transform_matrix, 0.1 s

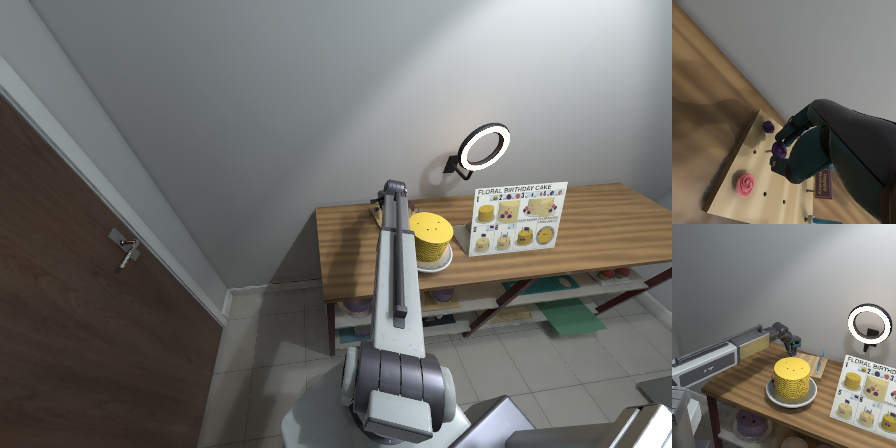R 645 -466 933, -5 -17 -98, 94 -34 2, 21, tips 15 29 122, 23 64 123, 7 65 123, -8 28 68, -17 31 59. Base. Camera 26 132 1655, 62 -33 -71, -47 -88 0
matrix: 0.342 0.939 -0.046 0.645 0.922 -0.345 -0.175 -0.466 -0.180 0.018 -0.984 0.933; gripper: 0.021; thumb: 0.015 0.029 0.122; index: 0.023 0.064 0.123; middle: 0.007 0.065 0.123; ring: -0.008 0.028 0.068; little: -0.017 0.031 0.059
base: 0.000 0.000 0.000

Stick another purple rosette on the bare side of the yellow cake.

matrix: 0.431 0.901 0.039 0.619 0.902 -0.430 -0.037 -0.494 -0.017 0.051 -0.999 0.970; gripper: 0.006; thumb: 0.016 0.037 0.120; index: 0.023 0.060 0.122; middle: 0.007 0.061 0.121; ring: -0.008 0.029 0.065
